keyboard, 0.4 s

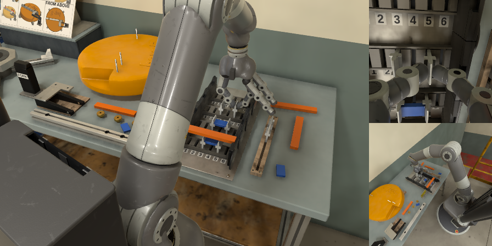R 173 602 853, 8 100 -3, 92 -9 -38, 3, tips 0 -15 176, 30 115 165, 0 11 178, -30 119 162. Base. Camera 672, 0 63 78, 100 0 0

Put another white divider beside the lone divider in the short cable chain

> f7 x1 thumb 0 -2 1 index 0 0 -1 middle 0 4 2
